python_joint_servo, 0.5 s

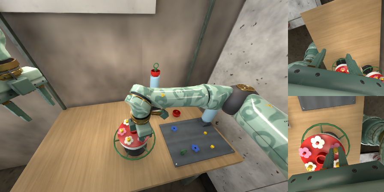R joints 94 12 -89 108 -129 111 -48, 382 11 149, 0 0 -100, -95 -31 0, 14. L joints 129 72 -95 119 -120 134 -109, 379 340 316, 1 0 -100, 95 -32 1, 60. Torso joints 321. Base. Head 0 38. Camera 160 0 541, 79 0 -61, 0 -100 0
right.servo_j([1.647, 0.211, -1.559, 1.876, -2.253, 1.932, -0.846])
right.gripper.move(0.014)
left.servo_j([2.247, 1.254, -1.663, 2.070, -2.092, 2.344, -1.905])
left.gripper.move(0.060)
torso.move(0.321)
base.move(0.000, 0.000, 0.000)
head.move(0.000, 0.661)

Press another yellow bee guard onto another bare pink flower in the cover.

right.servo_j([1.665, 0.231, -1.548, 1.892, -2.235, 1.943, -0.855])
right.gripper.move(0.029)
left.servo_j([2.245, 1.253, -1.663, 2.070, -2.092, 2.342, -1.903])
head.move(-0.003, 0.661)
